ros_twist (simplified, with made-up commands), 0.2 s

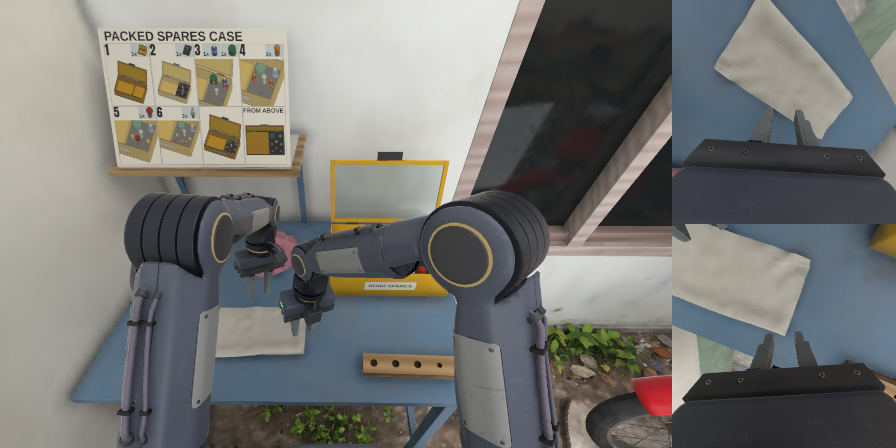R 392 77 80, -9 16 -98, 39 -90 -18, 30. L 488 198 83, -30 12 -94, -54 79 28, 30. Base. Head 0 41. Camera 57 1 697, 75 0 -66, 0 -100 0

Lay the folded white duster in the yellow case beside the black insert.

right_twist: {linear: {x: -0.023, y: 0.011, z: -0.019}, angular: {x: -0.07, y: -0.10, z: -0.36}}
right_gripper: {position: 0.030}
left_twist: {linear: {x: -0.011, y: -0.090, z: -0.023}, angular: {x: -0.15, y: -0.15, z: -0.52}}
left_gripper: {position: 0.030}
cmd_vel: {linear: {x: 0.000, y: 0.000}, angular: {z: 0.00}}
head: {pan: 0.00, tilt: 0.00}
